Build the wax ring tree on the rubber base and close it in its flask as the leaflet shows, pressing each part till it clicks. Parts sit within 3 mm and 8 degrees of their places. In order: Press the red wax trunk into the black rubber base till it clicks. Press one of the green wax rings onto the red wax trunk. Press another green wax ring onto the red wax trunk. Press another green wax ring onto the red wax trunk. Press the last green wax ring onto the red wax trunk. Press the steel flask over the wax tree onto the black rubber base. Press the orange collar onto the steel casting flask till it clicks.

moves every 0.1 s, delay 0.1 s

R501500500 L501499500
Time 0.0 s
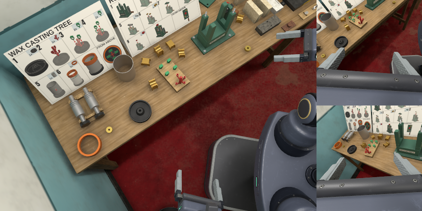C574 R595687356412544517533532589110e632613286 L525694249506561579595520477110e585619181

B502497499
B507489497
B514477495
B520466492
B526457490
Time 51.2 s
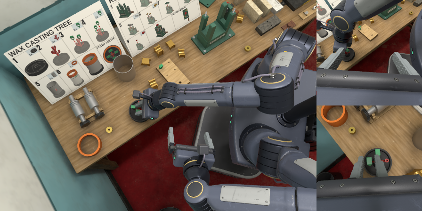C574 R471737314444583499501501600024e572651303 L519694284496560580597520489110e587616235

R518490540500487500500e494458551
R521497547500485500500e489458568
R522498549500483500500e490463578
R522499547501483500500e494473576
R522499548501483500500e497481571
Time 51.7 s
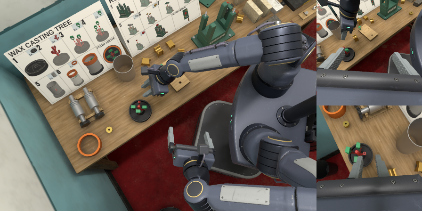C574 R480731334445582486478502598028e570631332 L519694284496560580597520489110e587616235

R522499547500483500500e500488562
R523500547500483500500
R522505546500483500500
R521511545501484500500
R518522537500487500500
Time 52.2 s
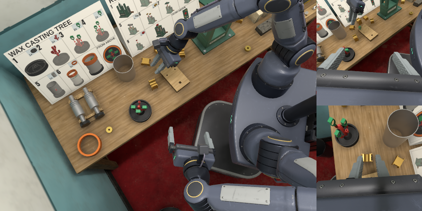C574 R490732358451582471450501587028e570625364 L519694284496560580597520489110e587616235

R513529526500491500500
R508531515500495500500
R504526507500497500500
R503520502
R501512501
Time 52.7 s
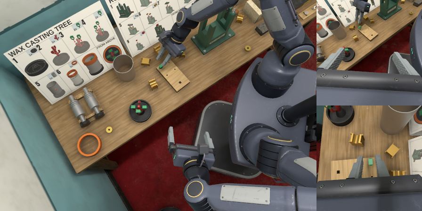C574 R496746371456582464437500578028e563632378 L519694284496560580597520489110e587616235

R501506501
hold
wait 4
R501500499
hold
hold
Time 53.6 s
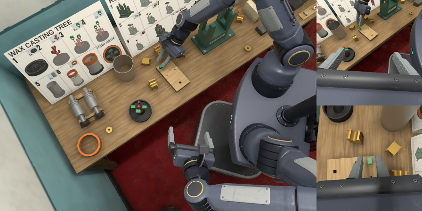C574 R496749371456582464437500578028e561634380 L519694284496560580597520489110e587616235

hold
R500504500
R499509499
R499514499
R500515500e490511502
R501513500
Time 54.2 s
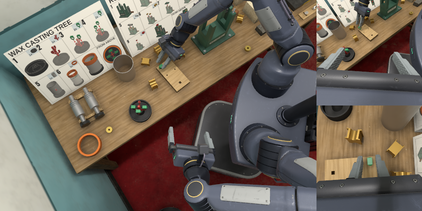C574 R495753370456582464437500578028e559637381 L519694284496560580597520489110e587616235

R501508500
R501504500
hold
hold
R501499500501500500472
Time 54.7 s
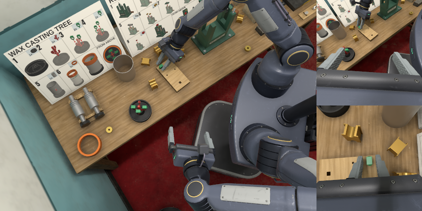C574 R495757370456582464437500578028e556640381 L519694284496560580597520489110e587616235

hold
hold
hold
hold
hold
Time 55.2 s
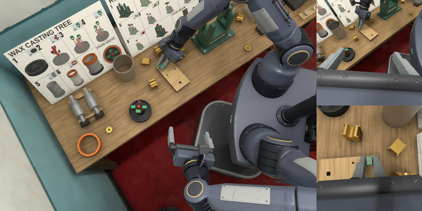C574 R495757370456583465437500578012e556639381 L519694284496560580597520489110e587616235

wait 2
R501498500
R501493500
R501484500
R500472499
R499461497500501500500
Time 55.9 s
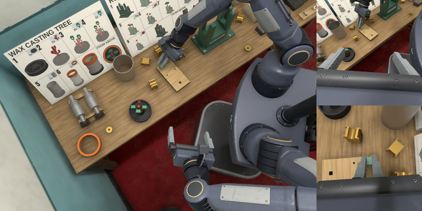C574 R495753370456583465437500578012e558637380 L519694284496560580597520489110e587616235

R496455491500504500500
R491455483500508500500
R485465471500513500500
R480478463500517500500
R477489458500519500500
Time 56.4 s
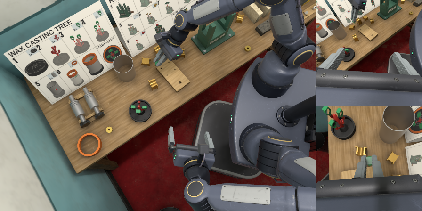C574 R491733361452583471449500586012e569626368 L519694284496560580597520489110e587616235

R477496457500519501500
R478499457500519501500
R478499458500519501500
R480499461500518500500
R482500465500516500500
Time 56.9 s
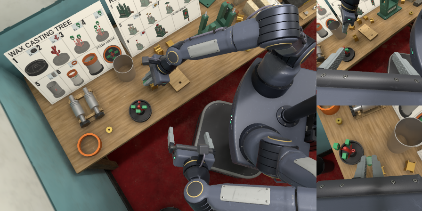C574 R478731339445583489480500598012e568630337 L519694284496560580597520489110e587616235

R485499470500514501500
R488499477500511501500
R493499484500508501500
R496499490499505500500
R499499495
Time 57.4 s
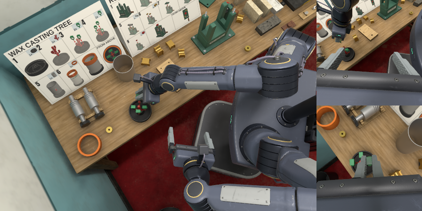C574 R472731326443582501501499600012e572644310 L519694284496560580597520489110e587616235

R500500499500501500500
hold
hold
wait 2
R501499502
hold
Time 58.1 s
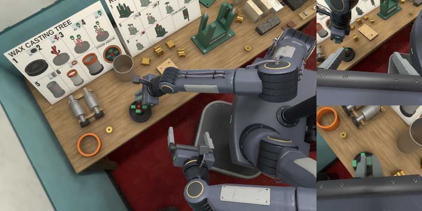C574 R471731325443582501502500600012e572646308 L519694284496560580597520489110e587616235

R502499502
hold
hold
hold
R501504501499500500500
R501510501
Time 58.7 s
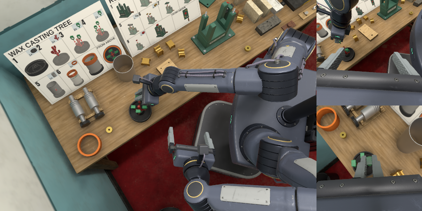C574 R471731325443582501502500600012e572646309 L519694284496560580597520489110e587616235

R501515501499500500500
R501517501
R501514501
R501510501
R501505501
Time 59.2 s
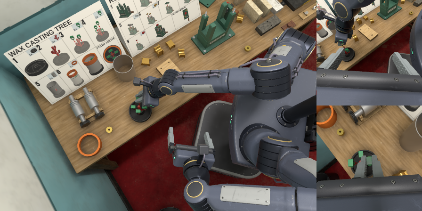C574 R471739325444583500502501600012e568647310 L519694284496560580597520489110e587616235

R501503501
R502503500
R502504500
R501505501
R501506501
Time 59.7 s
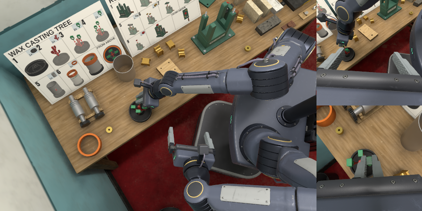C574 R471742325444583500502501600012e567648311 L519694284496560580597520489110e587616235

R501505501
R501505501
hold
hold
R501501501
R501499501
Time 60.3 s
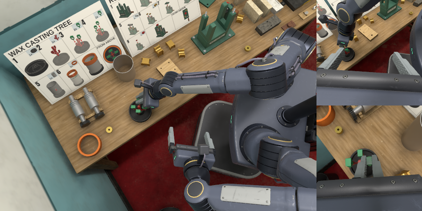C574 R471743325443582500502501600012e566649311 L519694284496560580597520489110e587616235

R501497501
R501496501
hold
R501497500
hold
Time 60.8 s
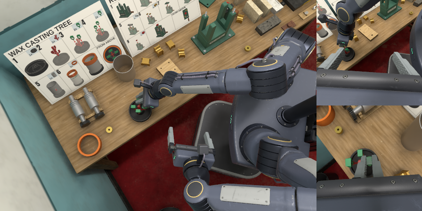C574 R471742325444583500502501600012e567649311 L519694284496560580597520489110e587616235

R501498501
hold
hold
hold
R501498500
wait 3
R502500501
R502502501500500500515
R501502501500500500512
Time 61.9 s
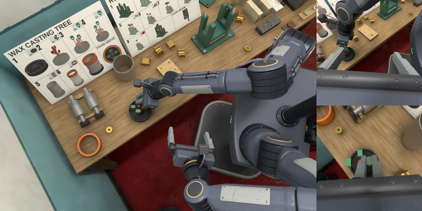C574 R471742325444583500502501600012e567648311 L519694284496560580597520489110e587616235

hold
hold
R502498501
R502493501e503500496
R501486500
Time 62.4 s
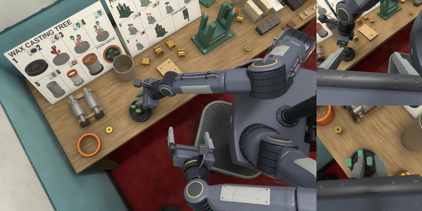C574 R471742325444583500502501600024e567649311 L519694284496560580597520489110e587616235

R501475500
R500467503500500500540
R494472517500498501540
R488483531500496501540
R483493543500495501540
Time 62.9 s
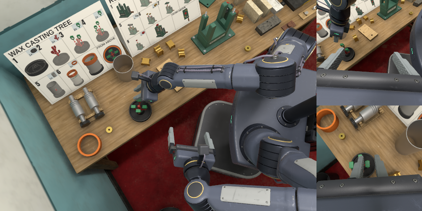C574 R470730330443582500500501600024e570645311 L519694284496560580597520489110e587616235

R481496547500494502540
R481499548500494502540
R481498547500494502540
R482499544500494501540
R485499539500495501540
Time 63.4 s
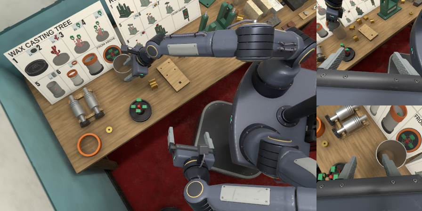C574 R459729353442581494490500599065e558641333 L519694284496560580597520490110e587616235

R488502532500496501537
R491505523500497501500e488509519
R495508514e491508511
R499508506e495506505
R501505501e497503502
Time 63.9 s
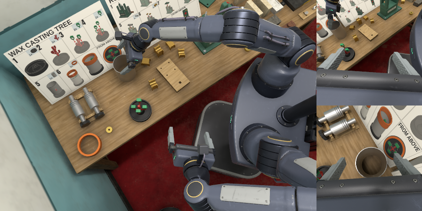C574 R453732366441580491484500599109e550644346 L519694284496560580597520490110e587616235

Re499502501
hold
hold
R501505502 L495499501500497500500
R500512502500500501500 L486499501500494499500
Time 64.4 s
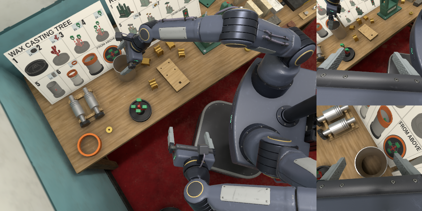C574 R453733366441580491484500599109e550645347 L519694284496560580597520490110e587617235

R500518502 L474500501499490498500
R500519501 L465500501499486497500
R500519502 L457500500499483496500
R501518501 L453499500499481496500
R501515500 L452499500499480496500
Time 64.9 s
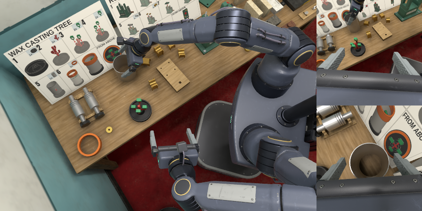C574 R453742367441580491484500599109e547648350 L501694284481562576598515512110e580617236

R502510500500500500460 L452500500498480496500
R501505500500499500460e497504499 L452501499498480496500
R501501501500500500460 L452502499499480496500
L452505499499480496500
R502499500499500500460 L454508499499480496500
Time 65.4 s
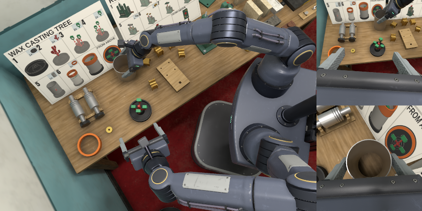C574 R453746367441580491484500599089e545651351 L475695283462566565589507545110e567618239

R502500501499500500490 L455511499498480496500
R502500500500500500490 L456515498498480496500
R502500500500500500490 L457520498498480497500
L459524498498480497500
L461528498499480496500
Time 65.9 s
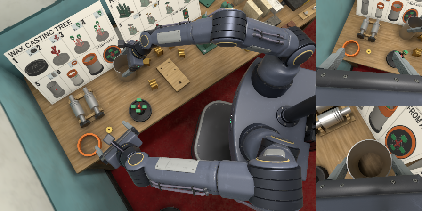C574 R453746367441580491484500599089e545650351 L451704282447571546568503573110e552622247

R501499501 L462532498499480496500
R501493501 L463538497498480496500
R501485501 L465543497498480496500
R500471500 L468546497498481497500
R501460499 L471549498498482497500
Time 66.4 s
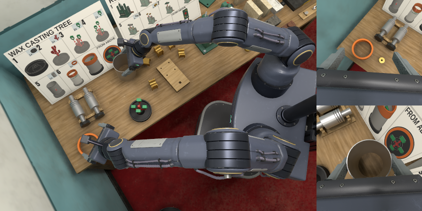C574 R453743367441580490484500599089e546649350 L431723281441577525539499592110e533632263

R503451495 L475550497499484497500
R505449490 L480546498499486497500
R509455477 L485540497499488498500
R513464465 L489533499499491499500
R517478456 L493524498499494499500
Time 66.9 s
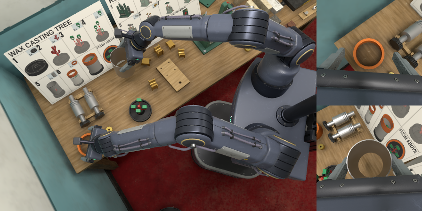C574 R455721360441580490484500599089e555640343 L419747280441580509514500599110e518652280

R518489452e521495466 L497515498499496499500
R519496450 L499506500
R519498450
R519498453
R517498459
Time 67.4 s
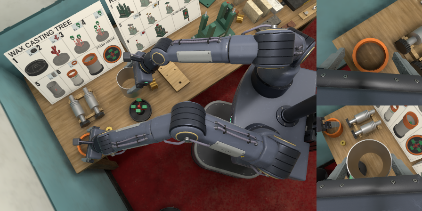C574 R465717335441580490484500599089e567636326 L417753279441581505509500600110e515659284

R514498466
R511498473
R508498481
R506498488
R504498495
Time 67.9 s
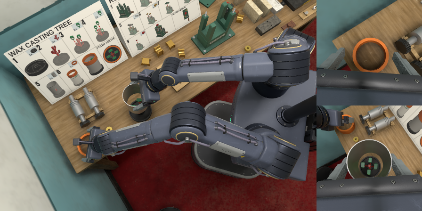C574 R470717320441580490484500599089e575637316 L418753279441581505509500600110e515659284

L502499500
hold
hold
R502504501
R502510502
R502519502
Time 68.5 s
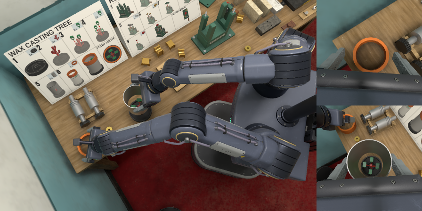C574 R471718319441580490484500599089e576637315 L418753279441581505509500600110e515659284

R502525501
R502530501
R502531501
R502528501
R502521501
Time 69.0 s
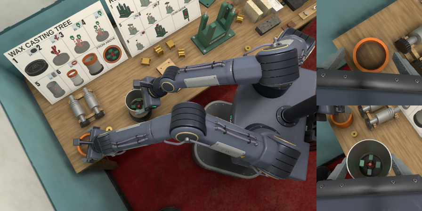C574 R471732320441580490484500599089e570640317 L418753279441581505509500600110e515659284

R502514500
R502509501
R502504500500498500500
R501501501500497500500
R501500500500496500500 L501499501
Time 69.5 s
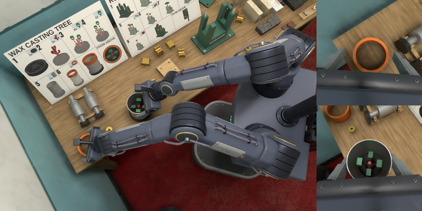C574 R471740319441580490483500599089e565642320 L418753279441581505509500600110e515659284

R502500500500497501500
R502500501500496501500e494499509
R502500500499495500500e494499511
R502500500500495500500
R501499500500495500500
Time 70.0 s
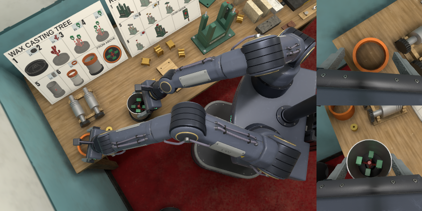C574 R471741319442580485476500597089e563641325 L418753279441581505509500600110e515659284

R501499501500495500500
R502500501500495500500
R502500500500495501500
R502500500499495501500
R501503501
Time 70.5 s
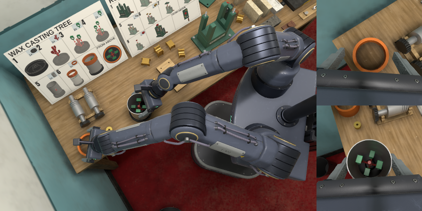C574 R471742319443580481467499594089e560640331 L418753279441581505509500600110e515659284

R502506501500499500500
R502507500
R502506500
hold
hold
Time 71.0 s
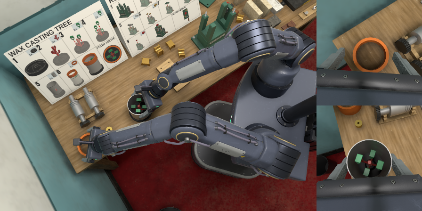C574 R471744319444580479464500593089e558640334 L418753279441581505509500600110e515659284

R502502501
R502498501
R502496501
R502494501
R501493500
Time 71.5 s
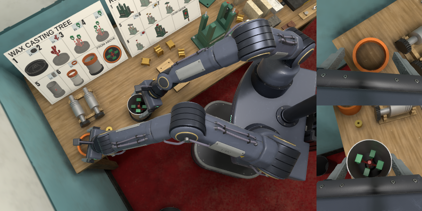C574 R471744319444580479464500593089e558640334 L417753279441581505509500600110e515659284

R501494500
hold
hold
R501500501 L500504502
R501504501500500500521 L498509503
